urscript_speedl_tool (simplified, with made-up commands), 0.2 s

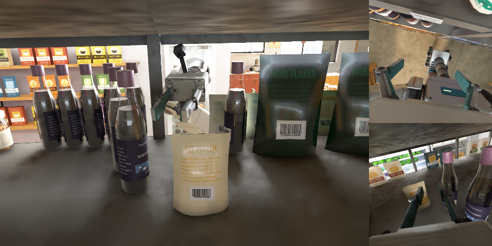R -29 119 444, -23 18 -96, -97 -1 23, 45. L 717 288 882, 0 100 0, -100 0 -8, 144. Camera 1725, -1 31 95, 100 2 0

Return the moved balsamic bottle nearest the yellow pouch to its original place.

right: speedl(in_tool([0.115, 0.119, -0.025, -0.47, 0.35, 0.04]), a=5)
right: rq_move(175)
left: speedl(in_tool([0.000, 0.000, 0.000, 0.00, 0.00, 0.00]), a=5)
left: rq_move(0)
